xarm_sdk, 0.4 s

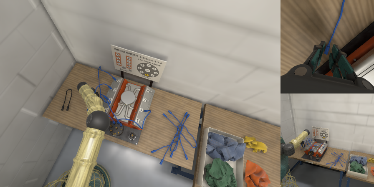R 889 -1 89, 10 -19 -98, 41 -89 21, 24. Base. Camera 480 -428 1303, 40 3 -91, 20 -98 6
arm.set_servo_cartesian([889.3, -0.5, 88.7, 167.8, -0.4, 25.2])
arm.set_gripper_position(179)
base.move(0.0, 0.0, 0.0)

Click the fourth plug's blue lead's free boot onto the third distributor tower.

arm.set_servo_cartesian([891.6, -3.6, 79.0, 167.8, -0.4, 25.2])
arm.set_gripper_position(209)
